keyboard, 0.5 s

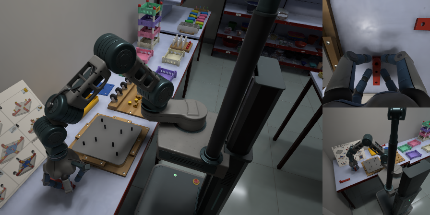R -275 722 422, 0 100 0, -89 0 -45, 41, tips 0 -30 157, 30 0 157, 0 30 158, -30 0 158. Base. Camera 754, 6 63 77, 100 -9 0

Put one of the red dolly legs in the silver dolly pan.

> f9 w1 x1 thumb 0 2 0 index -3 0 0 middle 0 -3 0 ring 3 0 0
